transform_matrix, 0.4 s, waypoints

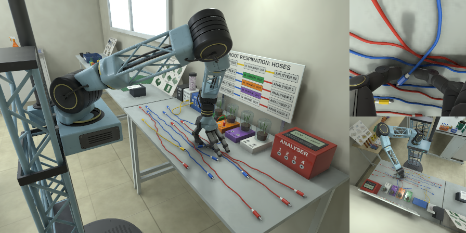R 621 -59 7, -7 -7 -99, 24 -97 5, 22, tips 0 -24 158, 30 124 157, 0 22 160, -30 120 161. Base. Camera -23 -839 659, 46 78 -43, 86 -51 0
matrix: 0.969 0.238 -0.069 0.621 0.233 -0.970 -0.073 -0.059 -0.085 0.055 -0.995 0.007; gripper: 0.022; thumb: 0.000 -0.024 0.158; index: 0.030 0.124 0.157; middle: 0.000 0.022 0.160; ring: -0.030 0.120 0.161
base: 0.000 0.000 0.000

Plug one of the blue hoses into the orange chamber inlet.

matrix: 0.971 0.227 -0.070 0.621 0.222 -0.973 -0.067 -0.059 -0.083 0.050 -0.995 0.005; middle: 0.000 0.023 0.160; ring: -0.030 0.122 0.159
base: 0.000 0.000 -0.001
